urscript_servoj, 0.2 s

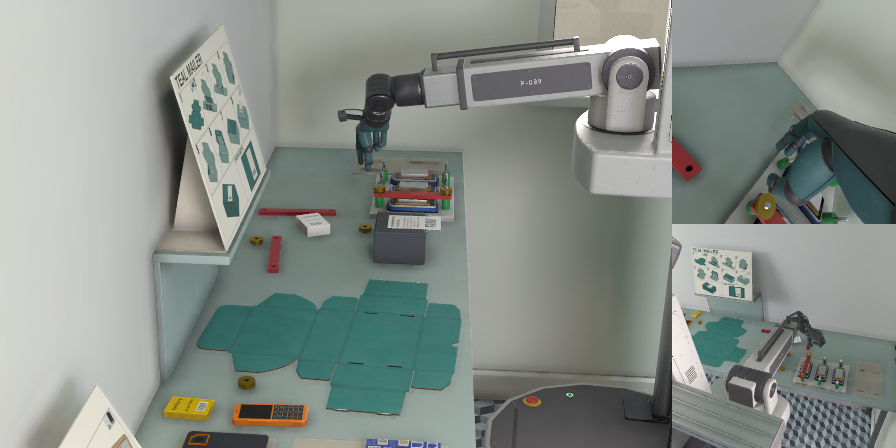R joints -2 81 58 -37 -73 81, 628 -85 115, -2 -1 -100, 33 -94 0, 34, tips 15 23 122, 24 72 123, 7 72 123, -9 32 78, -19 32 70. Torso joints 697. Base. Camera 229 2392 941, 17 -91 -37, -98 -19 0
servoj([-0.0315, 1.4188, 0.058, -0.6516, -1.2820, 1.4067])
rq_move(163)
set_thumb([0.015, 0.023, 0.122])
set_index([0.024, 0.072, 0.123])
set_middle([0.007, 0.072, 0.123])
set_ring([-0.009, 0.032, 0.078])
set_little([-0.019, 0.032, 0.070])
set_torso([0.697])
set_base([0.000, 0.000, 0.0000])

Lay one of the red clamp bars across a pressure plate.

servoj([-0.1055, 1.4229, 0.062, -0.6330, -1.2080, 1.3053])
rq_move(162)
set_ring([-0.009, 0.032, 0.077])
set_little([-0.018, 0.032, 0.070])
